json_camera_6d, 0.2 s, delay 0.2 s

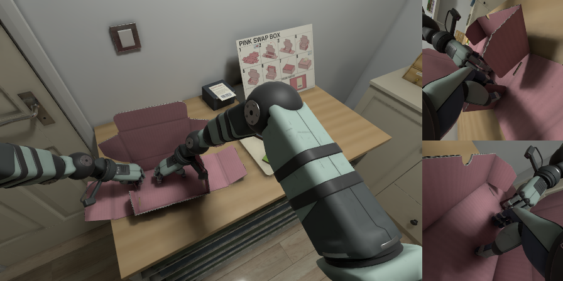R -133 129 716, -3 55 83, -97 18 -15, 67, tips 11 1 105, 17 84 105, 3 78 105, -11 81 102. L -250 142 694, -6 48 87, -97 19 -17, 0, tips 10 -33 104, 18 -44 104, 4 -43 105, -10 -42 102. Base. Head -14 49. Camera 636, 0 -66 -75
{"right": {"position": [-0.133, 0.129, 0.716], "rotation": [0.229, 0.816, -0.530, -0.973, 0.177, -0.148], "gripper": 0.067, "thumb": [0.011, 0.001, 0.105], "index": [0.017, 0.084, 0.105], "middle": [0.003, 0.078, 0.105], "ring": [-0.011, 0.081, 0.102]}, "left": {"position": [-0.250, 0.142, 0.694], "rotation": [0.251, 0.854, -0.455, -0.966, 0.193, -0.172], "gripper": 0.000, "thumb": [0.010, -0.033, 0.104], "index": [0.018, -0.044, 0.104], "middle": [0.004, -0.043, 0.105], "ring": [-0.010, -0.042, 0.102]}, "base": [0.000, 0.000, 0.000], "head": [-0.250, 0.850]}

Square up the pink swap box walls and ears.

{"right": {"position": [-0.130, 0.137, 0.726], "rotation": [0.227, 0.811, -0.538, -0.974, 0.189, -0.127], "gripper": 0.066, "thumb": [0.012, 0.001, 0.105], "index": [0.017, 0.078, 0.106], "middle": [0.003, 0.080, 0.105], "ring": [-0.011, 0.081, 0.102]}, "left": {"position": [-0.252, 0.150, 0.701], "rotation": [0.254, 0.846, -0.469, -0.965, 0.191, -0.178], "gripper": 0.000, "thumb": [0.014, -0.049, 0.098], "index": [0.017, -0.037, 0.101], "middle": [0.004, -0.038, 0.103], "ring": [-0.010, -0.040, 0.101]}, "base": [0.000, 0.000, 0.000], "head": [-0.249, 0.850]}
